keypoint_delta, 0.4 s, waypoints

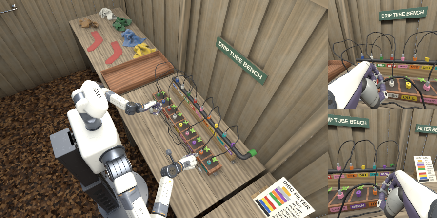R 155 1209 555, 22 73 65, 95 -32 4, 1, tips 18 35 105, 19 57 108, 6 45 62, -10 43 56, -22 42 50. L -35 1207 889, 67 73 -15, -52 32 -79, 1, tips 17 -35 106, 18 -57 108, 6 -45 62, -10 -43 56, -22 -42 50. Base. Camera 2204, -1 80 60, 100 1 0

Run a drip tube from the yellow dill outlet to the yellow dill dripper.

R481501513519451538511456531t502512494i502487491m500500500r500500500l500500500 L503501469545450498535455495t502488494i503513492m500501499r500500500l500500500 B500501500
